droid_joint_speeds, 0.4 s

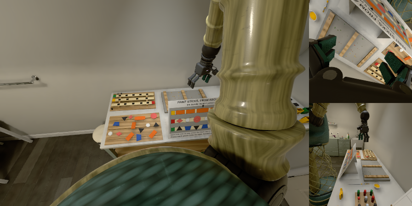R joints 149 7 -40 122 27 -33 -62, 506 -558 332, 0 0 -100, 0 100 0, 112. Torso joints 824. Base. Head -27 50. Camera 119 -36 818, 58 -29 -76, -45 -89 0

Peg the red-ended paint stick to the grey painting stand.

[-0.13, -0.17, 0.15, 0.01, 0.25, 0.00, 0.41, 0.32, 0.000, 0.000, 0.000, 0.000, 0.00, 0.00]
